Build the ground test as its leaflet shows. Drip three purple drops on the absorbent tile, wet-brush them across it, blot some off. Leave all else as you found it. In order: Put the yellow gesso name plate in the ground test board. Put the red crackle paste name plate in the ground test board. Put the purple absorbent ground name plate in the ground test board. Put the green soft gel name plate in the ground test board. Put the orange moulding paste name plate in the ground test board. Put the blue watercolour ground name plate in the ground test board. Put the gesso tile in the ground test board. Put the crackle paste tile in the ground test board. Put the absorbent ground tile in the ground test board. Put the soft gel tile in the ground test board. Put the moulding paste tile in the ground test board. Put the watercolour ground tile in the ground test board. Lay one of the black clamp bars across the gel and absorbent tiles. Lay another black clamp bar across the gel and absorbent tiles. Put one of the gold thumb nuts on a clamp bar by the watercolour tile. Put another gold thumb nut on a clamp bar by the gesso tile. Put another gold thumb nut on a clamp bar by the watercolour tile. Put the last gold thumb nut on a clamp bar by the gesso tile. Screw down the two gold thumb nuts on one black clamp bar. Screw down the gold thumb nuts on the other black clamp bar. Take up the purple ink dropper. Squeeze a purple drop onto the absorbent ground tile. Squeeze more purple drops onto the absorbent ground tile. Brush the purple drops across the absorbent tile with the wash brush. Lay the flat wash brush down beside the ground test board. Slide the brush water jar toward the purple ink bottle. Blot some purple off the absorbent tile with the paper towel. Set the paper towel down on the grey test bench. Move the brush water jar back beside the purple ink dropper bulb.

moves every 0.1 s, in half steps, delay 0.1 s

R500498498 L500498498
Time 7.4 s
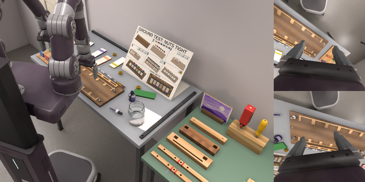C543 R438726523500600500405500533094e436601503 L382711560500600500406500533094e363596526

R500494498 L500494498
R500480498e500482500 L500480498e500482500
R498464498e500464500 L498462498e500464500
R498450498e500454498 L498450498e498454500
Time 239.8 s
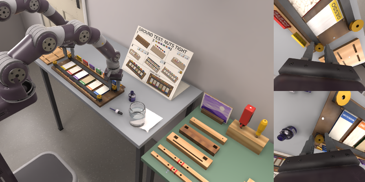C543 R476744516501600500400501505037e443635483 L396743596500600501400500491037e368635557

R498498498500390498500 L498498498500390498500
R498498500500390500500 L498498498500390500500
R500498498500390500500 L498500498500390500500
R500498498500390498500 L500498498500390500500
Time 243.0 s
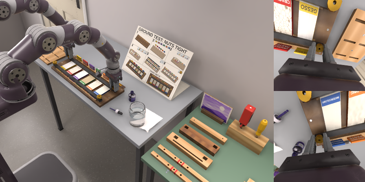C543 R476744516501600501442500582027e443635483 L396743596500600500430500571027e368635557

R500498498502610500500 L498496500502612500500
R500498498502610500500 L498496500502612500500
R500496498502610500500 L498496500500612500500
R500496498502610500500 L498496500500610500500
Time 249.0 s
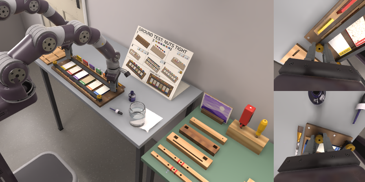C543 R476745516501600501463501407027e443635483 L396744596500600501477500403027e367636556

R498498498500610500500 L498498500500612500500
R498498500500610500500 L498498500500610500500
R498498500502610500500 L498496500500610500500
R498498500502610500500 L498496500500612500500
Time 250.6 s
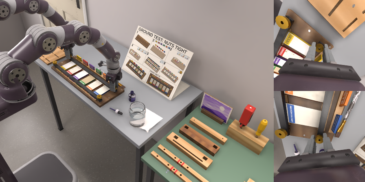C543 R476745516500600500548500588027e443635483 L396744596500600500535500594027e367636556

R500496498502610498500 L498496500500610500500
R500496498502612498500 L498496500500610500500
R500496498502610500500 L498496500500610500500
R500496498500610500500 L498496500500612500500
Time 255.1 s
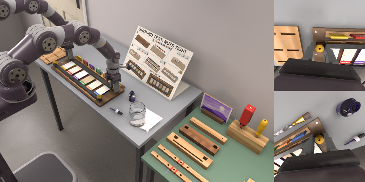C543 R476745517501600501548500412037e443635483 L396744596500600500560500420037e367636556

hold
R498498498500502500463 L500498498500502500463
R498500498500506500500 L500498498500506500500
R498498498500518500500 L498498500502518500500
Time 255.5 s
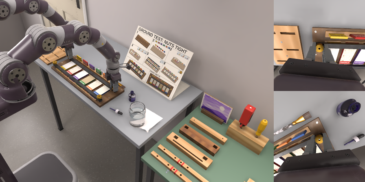C543 R476745516501600501548500412025e443635483 L396744596500600500559500420025e367636556

R498498498500554500500 L498498500502552500500
R498498498500590500500 L498498500500588500500
R498498498500606500500 L498498500500608500500
R498498498502610500500 L498498500500612500500
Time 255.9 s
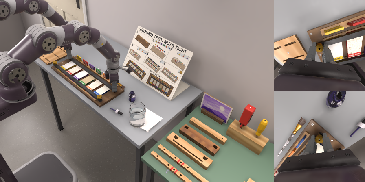C543 R476745516501600500502500400025e443635483 L396744596500600500518500402025e367636556

R498498498502610500500 L498498500500610500500
R498498498502610500500 L498498500500610500500
R498498498502610500500 L498498500500612500500
R498498498502610500500 L498498500500612500500
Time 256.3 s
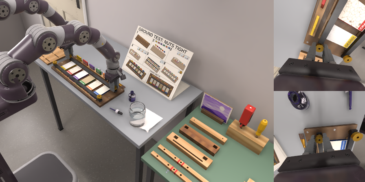C543 R476745516501600500429501430025e443635483 L396744596500600500440500420025e367636556

R498498498502610500500 L498498500500610500500
R498498498502612500500 L498498500500610500500
R498498498502610500500 L498498500500612500500
R498498498502610500500 L498498500500612500500
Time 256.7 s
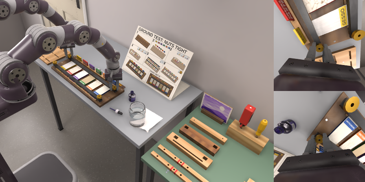C543 R476745516501600500400501504025e443635483 L396744596500600501401500488025e367636556

R498498498502610500500 L498498500500610500500
R498498498502610500500 L498498500500610500500
R498498498502612502500 L498496500500612500500
R498498498502610502500 L498496500500612500500
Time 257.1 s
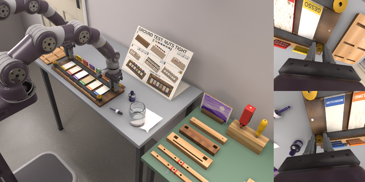C543 R476745516501600500434501575025e443635483 L396744596500600501423500564025e367636556

R500498498502610500500 L498496500500612500500
R500498498502610500500 L498496500500612500500
R500498498502612500500 L498496500500610500500
R500498498502612500500 L498496500500610500500
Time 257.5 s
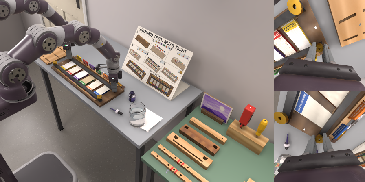C543 R476745516501600500510500600025e443635483 L396744596500600501495499600025e367636556

R500498498502610500500 L498496500500612500500
R500498498502610500500 L498496500500612500500
R500498498502610498500 L498496500500610500500
R500498498502610498500 L498496500500610500500
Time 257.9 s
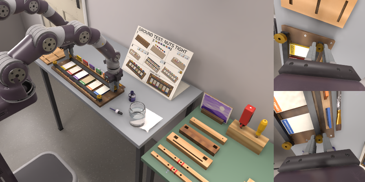C543 R476745516500600500585500553025e443636483 L396744596501600500576499565025e367636556

R500498498502610498500 L498496500500610500500
R500498498502610498500 L498496500500612500500
R500498498502610498500 L498496500502612500500
R500498498502604500500 L498496500502604500500
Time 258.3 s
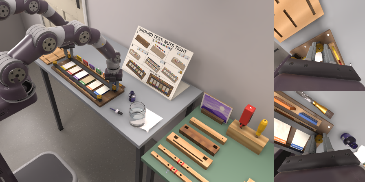C543 R476745516500600500599500484025e443635483 L396744596500600500600500499025e367636556

R498498498500566500500 L498496500502564500500
L498496500502524500500
hold
hold
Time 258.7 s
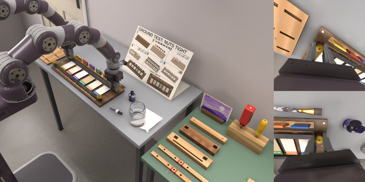C543 R476745516501600500585500447025e443635483 L396744596500600500592500461025e367636556

R500498498500494500512 L498496500500494500512
R500498498500482500500 L498498500502482500500
R498498498500448498500 L498498500502450500500
R498500498500414498500 L500498498500416500500
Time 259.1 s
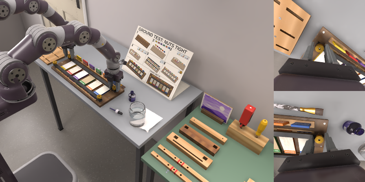C543 R476745516501600500590500457037e443635483 L396744596500600501596500471037e367636556

R498498500500398500500 L500498498500398500500
R498498498500396500500 L498500498500394500500
R500498498500396500500 L498498498500396500500
R500498498500394500500 L498498498500396500500
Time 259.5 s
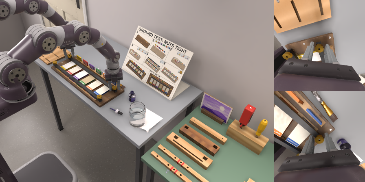C543 R476745517501600501596499529037e443635483 L396744596500600500590499543037e367637556

R498498498500396500500 L498498498500396500500
R498498498500396500500 L498498498500394500500
R498498498500394500500 L500498498500394500500
R500498498500394498500 L500498498500394500500
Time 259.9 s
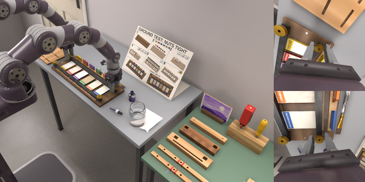C543 R476745516501600501548499588037e443635483 L396744596500600501534499594037e367637556

R500498498500396498500 L498498498500396500500
R498498498498396500500 L498496498500396500500
R498498498498394500500 L498498498500394500500
R498498498500394500500 L498498498500394500500
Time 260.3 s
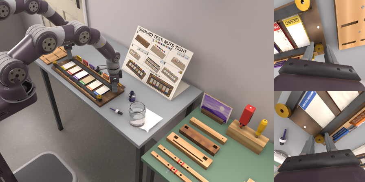C543 R476745516501600501473500596037e443635483 L396744596500600501459499591037e367637556

R498498498500396500500 L498498498500396500500
R498498498500396498500 L500498498500396500500
R498498500500396498500 L500498498500396500500
R498498498498396500500 L498498498500396500500
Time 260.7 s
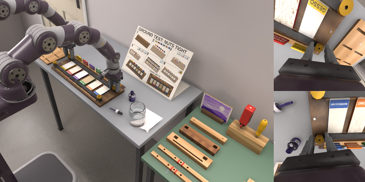C543 R476745516501600501413500550037e443635483 L396744596500600501407500536037e367637556

R498498498498394500500 L498498498500396498500
R500498498500394500500 L498498498500394498500
R500498498500396498500 L498496498500394500500
R498498498500396498500 L498496498500396500500
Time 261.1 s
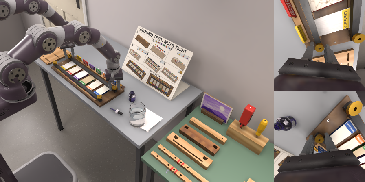C543 R476745516500600501403501474037e443635483 L396744596500600500408500460037e367637556

R498498498500396500500 L500498498500396500500
R498498498500402500500 L498498498500402500500
R500498498500438500500 L498498498500438500500
hold
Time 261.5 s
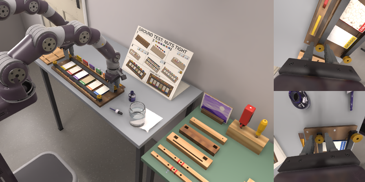C543 R476745516500600501444501417037e443635483 L396744596500600500457500410037e367637556

R498498498500496498500
L500498498502500500500
hold
hold
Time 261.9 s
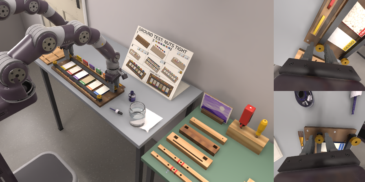C543 R476745516501600501448501415037e443635483 L396744596500600501461501408037e367637556

R500498498500508500463 L498498498500506500463
R500498500500518500500 L498498498500518500500
R498498498500552500500 L498498498500552500500
R498498498502586500500 L500498500500586500500
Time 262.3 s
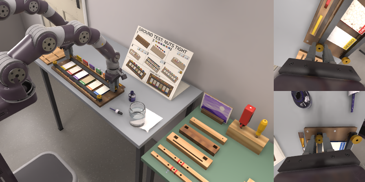C543 R476745516501600501439501421025e443635483 L396744596500600501452500412025e367637556

R498498498502602502500 L500498498500602500500
R498498498502604502500 L500498498500604500500
R498498500502606500500 L500498498500606500500
R498498498500468498500 L498498498500470500500
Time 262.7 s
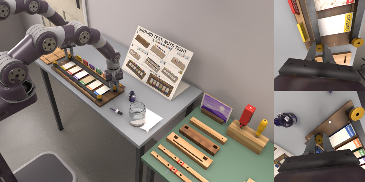C543 R476745516500600500402501482025e443636483 L396744596500600501405500468025e367637556

hold
hold
hold
hold
R498498498500506500500 L498498498500506500500
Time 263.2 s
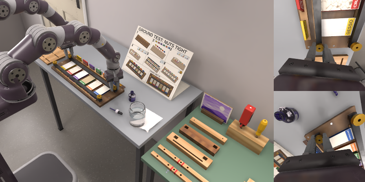C543 R476745516501600501409501459025e443635483 L396744596500600501415500447025e367637556

R498498498500518500500 L498498498500518500500
R498498498500554500500 L498498498500552500500
R498498498500590500500 L498498498500588500500
R498498498500606500500 L498498498500606500500
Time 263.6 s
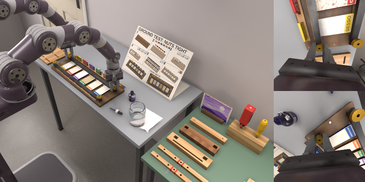C543 R476745516501600501401501486025e443635483 L396744596500600501404500471025e367637556

R498498498500608500500 L498498498500610500500
R498498498500610500500 L498498498500610500500
R500498498500610500500 L498498498500610500500
R500498498502610500500 L498498498500610500500
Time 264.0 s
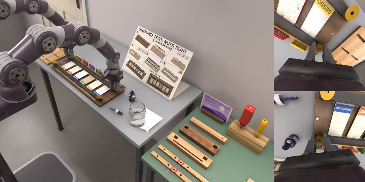C543 R476745516501600500415500553025e443635483 L396744596500600501409500541025e367637556

R500498498502606500500 L496498498500604502500
R500498498502582500500 L496498498500580502500
R500498496502554500500 L496498498500554500500
R500498496502540500500 L496498500500540500500
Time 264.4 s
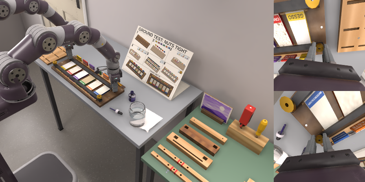C543 R476745516501600500472500596025e443635483 L396744596500600501458499591025e367637556

R500498496500538500500 L496498500500536502500
R500498496500536500500 L496498500500536502500
R500498496500536500500 L496498500500538500500
R498498498500492500500 L498498498500492500500
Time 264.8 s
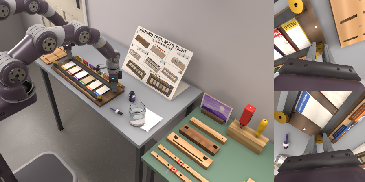C543 R476745516500600500502500600025e443635483 L396744596500600501488499599025e367637556

R498498498500478500500
hold
hold
hold
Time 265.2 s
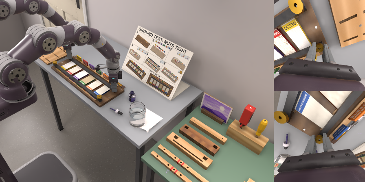C543 R476745516500600500497500600025e443635483 L396744596500600501482499598025e367637556

R498498498500530500500 L498498498500530500500
R498498498500560500500 L498498498500562500500
R498498498500574500500 L498498498500576500500
R498498498500572500500 L498498498500572500500
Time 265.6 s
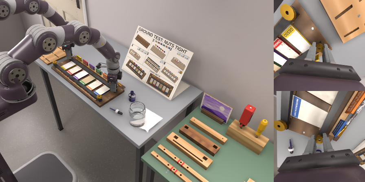C543 R476745516500600500531500595025e443635483 L396744596500600500517499599025e367637556

R498498498500546500500 L498498498500546500500
R498498498500518500500
hold
hold
